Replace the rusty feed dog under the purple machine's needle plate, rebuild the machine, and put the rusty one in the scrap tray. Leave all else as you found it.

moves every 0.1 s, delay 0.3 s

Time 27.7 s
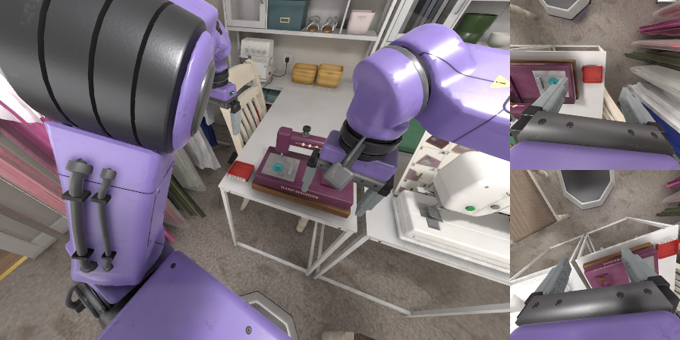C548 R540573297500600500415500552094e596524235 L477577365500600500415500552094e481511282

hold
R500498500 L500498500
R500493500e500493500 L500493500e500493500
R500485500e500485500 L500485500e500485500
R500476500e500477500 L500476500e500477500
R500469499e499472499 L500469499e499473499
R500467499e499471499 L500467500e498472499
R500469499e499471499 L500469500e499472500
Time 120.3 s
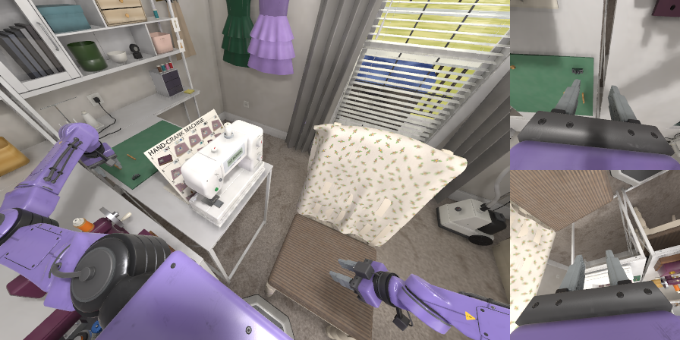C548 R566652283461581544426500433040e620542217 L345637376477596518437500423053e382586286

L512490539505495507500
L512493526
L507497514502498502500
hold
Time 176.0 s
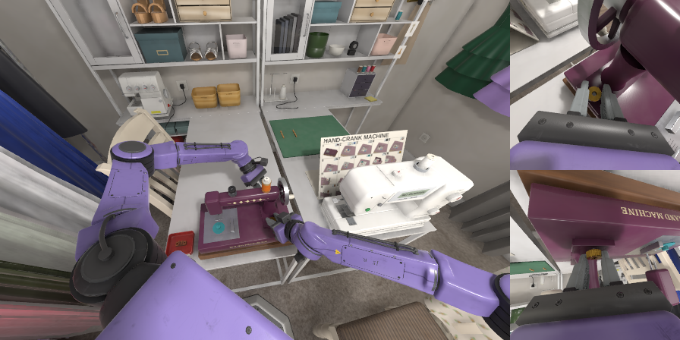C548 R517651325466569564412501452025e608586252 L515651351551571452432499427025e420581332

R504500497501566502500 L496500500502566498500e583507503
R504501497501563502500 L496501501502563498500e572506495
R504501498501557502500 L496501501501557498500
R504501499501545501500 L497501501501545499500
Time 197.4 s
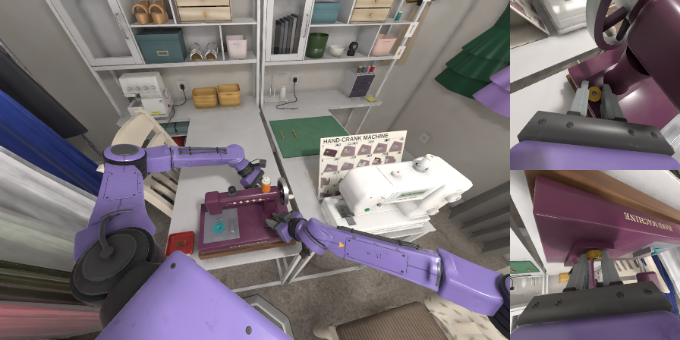C548 R517652325452568555425500434025e609584252 L515652352561571465450500413025e416582330

R502498498501566502500 L496499500501565499500
R502498497502567502500e424498544 L496500500502566499500
R502499497502566502500 L496500501502565498500
R503500497502561501500 L496501501502561498500
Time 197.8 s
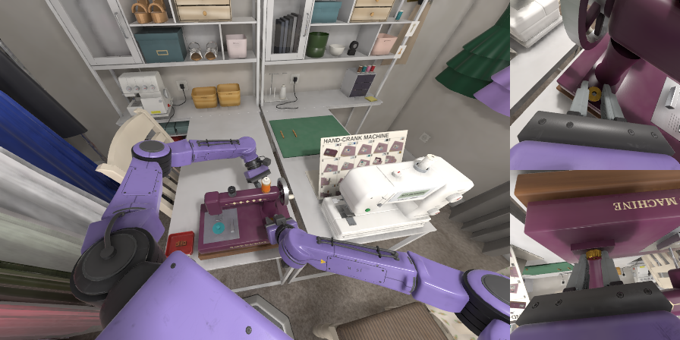C548 R518652325487569571402501481025e601593256 L515652350534570437413498450025e434584336

R503500498501555501500 L496501501501555498500e555504492
R502500499501540502500 L497501501501541499500e535504493
R501500500501523502512 L499501501501523499512
R499498500501493501500 L500500500501493500500
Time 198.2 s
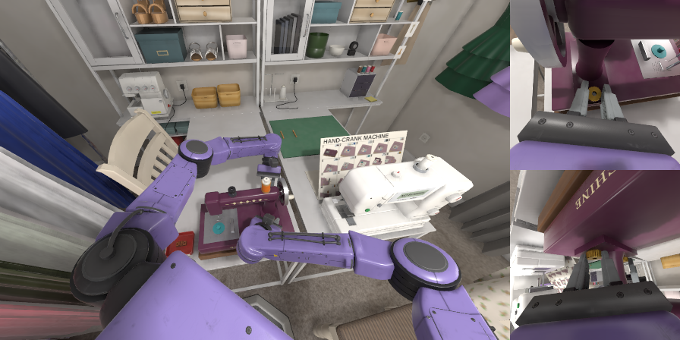C548 R519652325539568562415501552025e576592270 L513652350484570430402499521025e461585338

R496497499501463501507e547505490 L503498500500464500511
R495495499500441500500e574507480 L504496501500441500500
R495496499500431501500e589512466 L505496501500431499500
R496496500500428500500e590510455 L505497501500427499500
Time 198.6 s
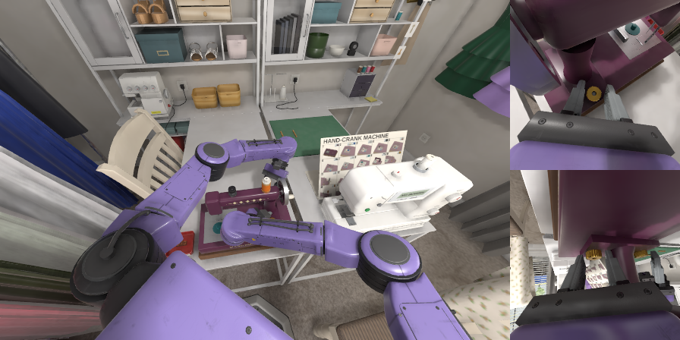C548 R520652325556568547436500577037e564591273 L513652351463571440414499552037e470586336

R496496501500427501500e583505448 L505497501500426499500
R496498501500430501500e567495452 L504499502500430499500
R496503500500435501500e548483464 L503500502500435499500
R498505499501446502492e527468483 L502502502500446499492
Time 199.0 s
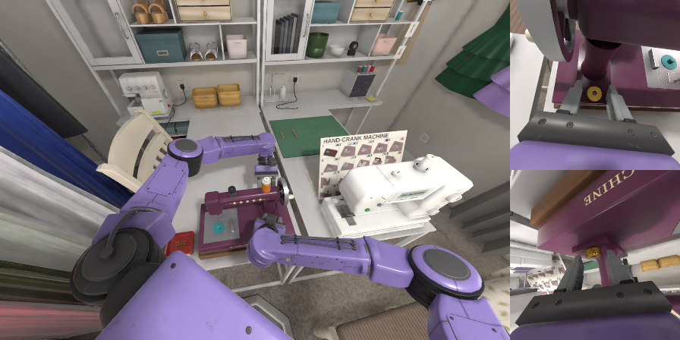C548 R518651325513569571402500517045e590593264 L514652351510571430401499485045e448584339

R500504500502464502500e513468495 L501502502500463499500
R501500502501486502463e505483499 L500500501500485499460
R502497503500511501500 L500499500500511499500
R502497502499533500500 L499498499500532500500
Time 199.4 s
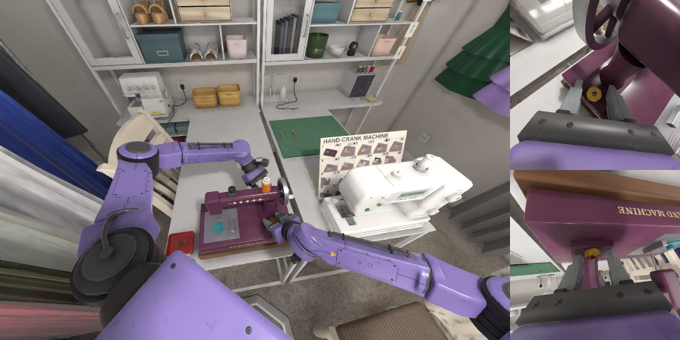C548 R517652325461569560416500445037e608589252 L515652351554572456438499422040e421582332

R502497501500550500500e476532514 L498498498500549500500e555508523
R503497500501560501500 L497498499500558500500
R503498498501565502500 L497499499500564499500
R502499497501566502500e427501545 L496499500501566499500
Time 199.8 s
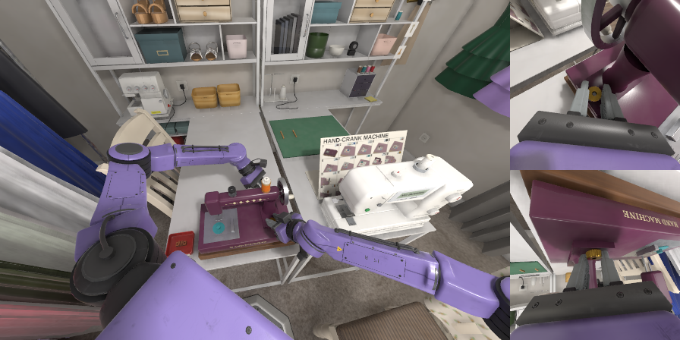C548 R517652325460569560417500444025e608588251 L515652351555571457439499421025e420582332

R503500497501566502500 L496500501501566499500
R503500497502563501500 L496500501502563499500e576506496
R503501498502558501500 L496501501501558498500e562506492
R503501499501547501500 L497501501501547499500
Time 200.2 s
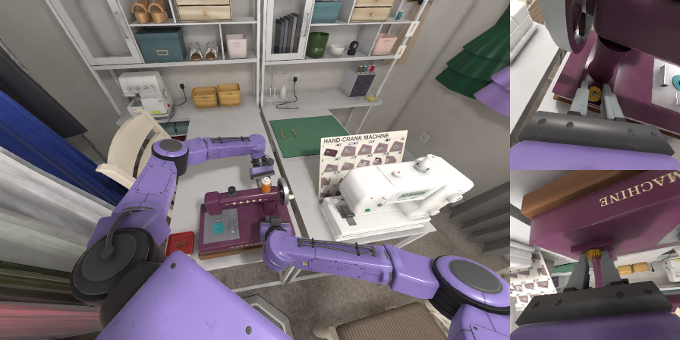C548 R518652325509569572401501511025e592593263 L514652350515570430402498478025e445584338

R502501499501530502500 L498501501501530499500
R500500500501506501512 L500500500501506499512
R498498500501475501500e533506493 L502499500501475500500
R495496499500450501508 L504497500500450500508
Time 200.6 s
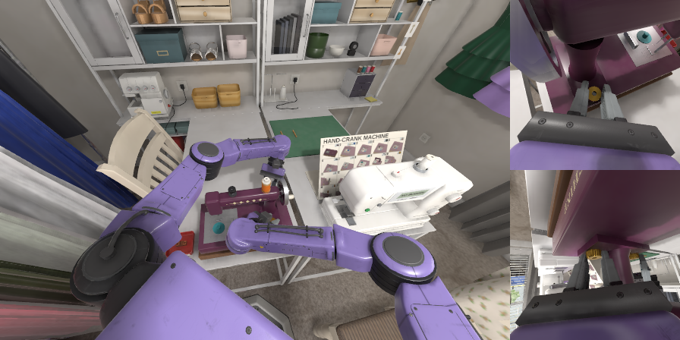C548 R520652325552568552429501570025e568591272 L513652351469570436410499543025e468586337

R495495499500434501500 L504496501500434500500e426497508
R495495499500429501500 L505496501500428499500e409496502
R496496501501427500500 L505497501500426499500e402495493
R496497502501429500500 L504498502500428499500e406493484
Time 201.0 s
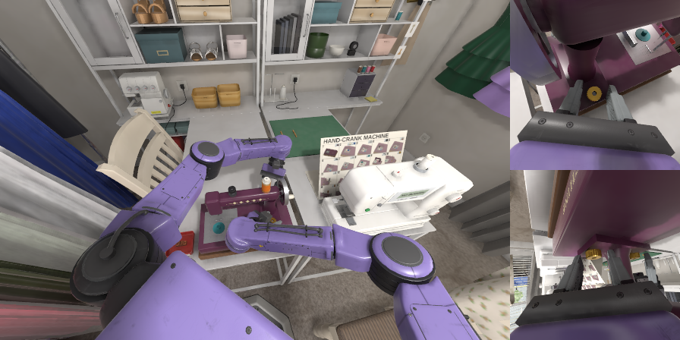C548 R519652325545568558421500561045e573592271 L513652351477571434405499532045e464585337

R497501501501433501500 L503500502500433499500e416493477
R497505499500440502492e535468477 L502502502500440499492
R499504500501457502500 L501502502500456499500
R500501501501476502460 L501501501500474499464
